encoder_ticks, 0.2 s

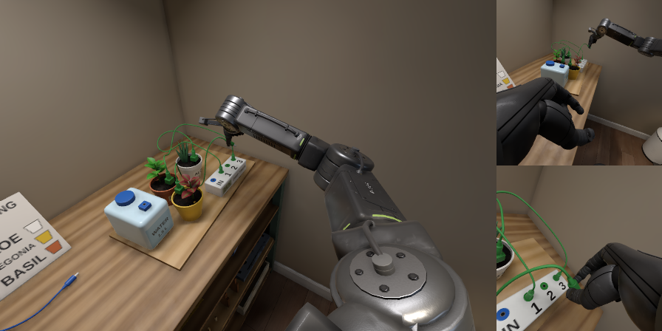R joints 59 60 -47 83 34 -78 70, 615 -491 222, 20 -2 -98, 60 -79 14, 3, tips 13 28 104, 13 50 106, 5 38 52, -9 36 47, -18 35 43. L joints 96 96 -94 132 142 -57 -2, 305 200 300, -49 -59 -64, -77 64 0, 14, tips 13 -20 104, 13 -58 105, 5 -36 62, -8 -34 56, -18 -33 50. Torso joints 798. Base. Head -46 37. Camera 113 -63 622, 55 -57 -61, -72 -70 0
2714,2732,1516,2991,2435,1163,2841,3,13,28,104,13,50,106,5,38,52,-9,36,47,-18,35,43,3139,3139,978,3547,3660,1397,2027,14,13,-20,104,13,-58,105,5,-36,62,-8,-34,56,-18,-33,50,798,0,0,2048,1525,2473

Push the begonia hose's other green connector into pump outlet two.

2738,2687,1553,2913,2423,1223,2904,0,14,40,101,15,39,102,5,38,52,-9,35,47,-18,36,43,3139,3139,978,3547,3660,1398,2027,14,13,-20,104,13,-58,105,5,-37,61,-8,-34,56,-17,-33,50,798,0,0,2048,1526,2473
